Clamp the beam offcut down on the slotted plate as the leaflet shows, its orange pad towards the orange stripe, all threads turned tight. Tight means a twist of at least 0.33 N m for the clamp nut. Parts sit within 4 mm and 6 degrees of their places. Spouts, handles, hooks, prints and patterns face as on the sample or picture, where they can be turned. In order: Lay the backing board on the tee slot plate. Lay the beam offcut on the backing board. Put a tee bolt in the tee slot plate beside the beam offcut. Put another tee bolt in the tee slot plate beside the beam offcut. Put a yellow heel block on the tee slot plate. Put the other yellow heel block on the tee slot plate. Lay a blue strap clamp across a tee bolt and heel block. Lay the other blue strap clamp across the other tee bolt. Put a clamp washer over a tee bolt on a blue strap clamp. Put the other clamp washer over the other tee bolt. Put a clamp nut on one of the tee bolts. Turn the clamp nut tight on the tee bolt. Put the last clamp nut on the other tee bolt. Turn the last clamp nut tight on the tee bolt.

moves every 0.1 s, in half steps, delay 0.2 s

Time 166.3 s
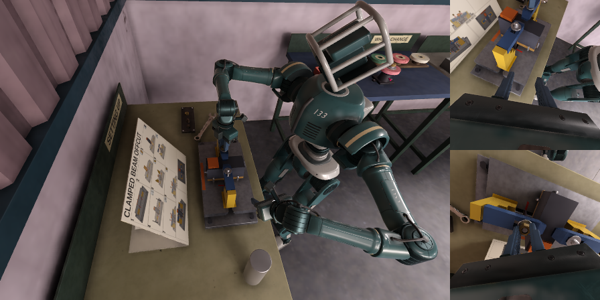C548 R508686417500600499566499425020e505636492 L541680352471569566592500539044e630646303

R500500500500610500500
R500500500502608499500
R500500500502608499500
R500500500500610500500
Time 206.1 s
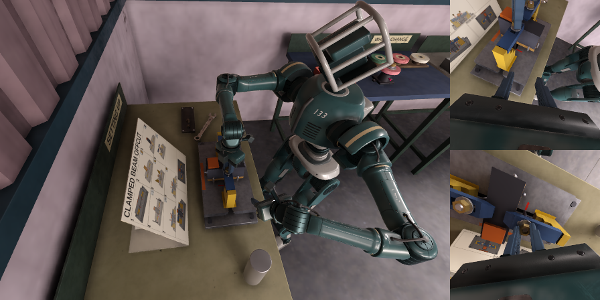C548 R513686387500600500567500425020e508636462 L541680352471569566592500539044e630646303

R500500500500608500500
R500502500500608500500e500492500
R500502500500608500500
R501502502502608499500
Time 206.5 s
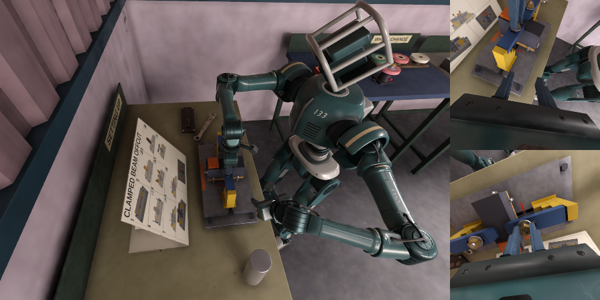C548 R513686387499600499497499400020e508636462 L541680352471569566592500539044e630646303

R501502502501610497500
R501502502501610497500
R501502502501608497500
R503502501501608497500
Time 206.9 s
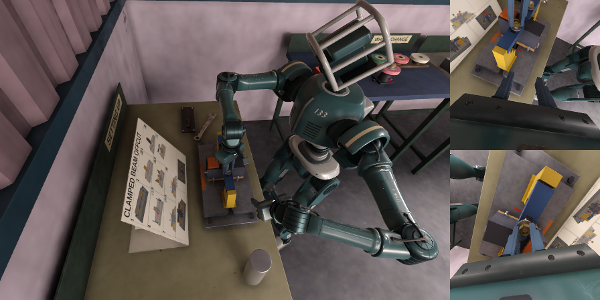C548 R513686387499600499426498433020e508635462 L541680352471569566592500539044e630645303

R503502501501608497500
R503502501501608497500
R503502501501608497500
R503502501500610496500
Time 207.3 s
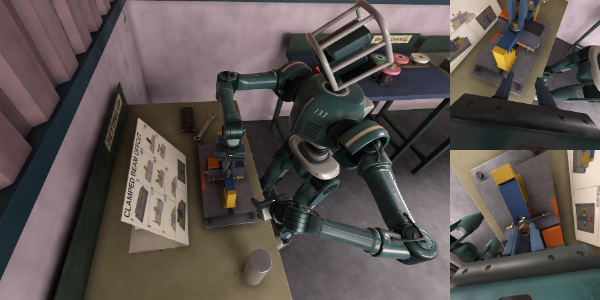C548 R513686387498600499400498507020e508634462 L541680352471569566592500539044e630645303

R503502501500610496500
R503502501500608496500
R503502501501608497500
R502502499501608497500
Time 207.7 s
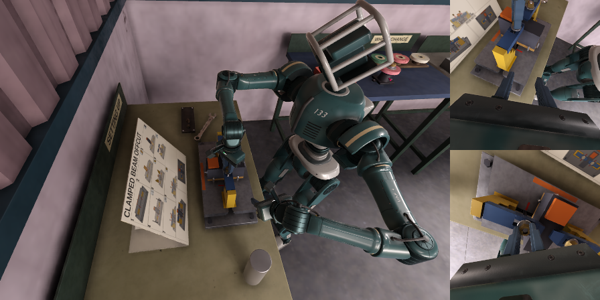C548 R513686387498600499429499570020e508633462 L541680352471569566592500539044e630645303

R502502499501608497500
R502502499499610498500
R503502501499610498500
R502502499499608498500
